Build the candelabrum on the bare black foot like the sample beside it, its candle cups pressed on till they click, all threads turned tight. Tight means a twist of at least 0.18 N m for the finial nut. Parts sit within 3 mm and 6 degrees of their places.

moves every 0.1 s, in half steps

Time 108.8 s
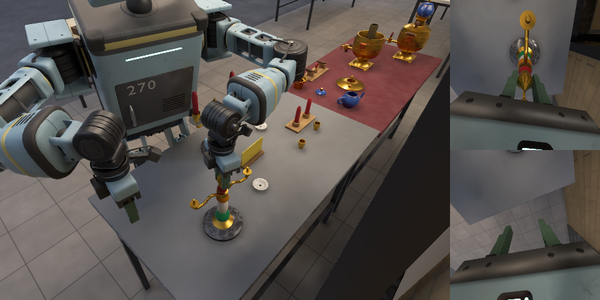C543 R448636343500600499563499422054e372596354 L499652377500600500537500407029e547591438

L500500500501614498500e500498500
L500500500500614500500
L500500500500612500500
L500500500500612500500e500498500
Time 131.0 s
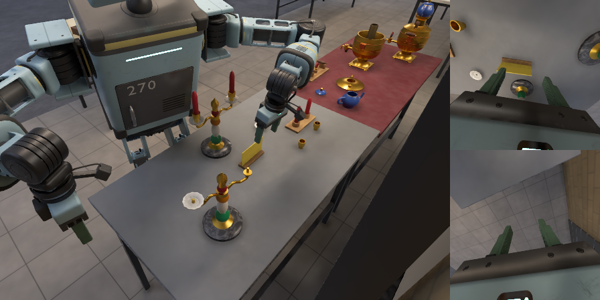C543 R426636330500600499563499422054e355596358 L538658436489599511429500430077e575597498

L569548572503500503500
L562548577503500503500
L552548586506500502500
L535546594506500502500
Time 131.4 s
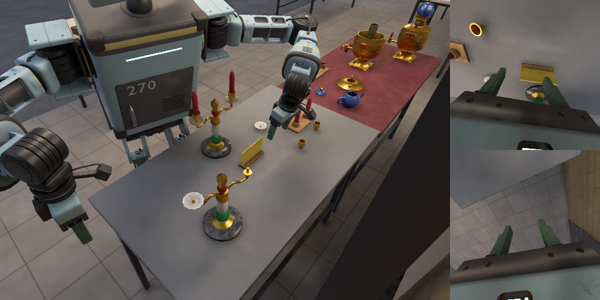C543 R426636330500600499563499422054e355596358 L550669453486598514429500430077e573598518

L520544598503500503500
L504542602503500503500
L489538604504500502500
L479534604504500502500
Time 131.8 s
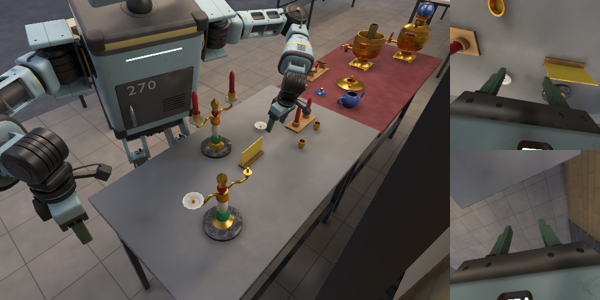C543 R426636330500600499563499422054e355596358 L551678475484598516429500430077e567596536

L472532604503500503500
L471532601503500503500e457480569
L470532598503500503500e455480563
L475526583503500503500e461480549
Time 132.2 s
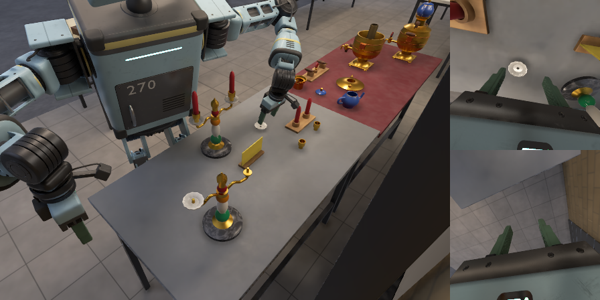C543 R426636330500600499563499422054e355596358 L545685497482597518429499430077e558591551

L481518559e474484530
L490510533502500501500
L496504514
hold
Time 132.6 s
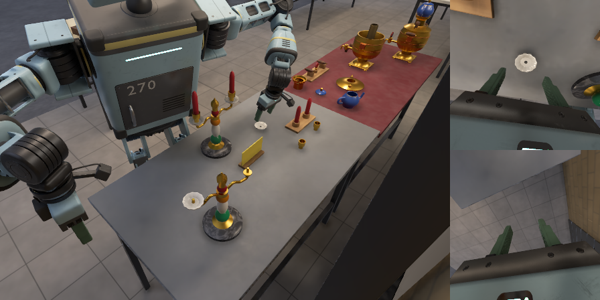C543 R426636330500600499563499422054e355596358 L543687503481596519429500430077e554588556

hold
hold
hold
L500510500
L499522502
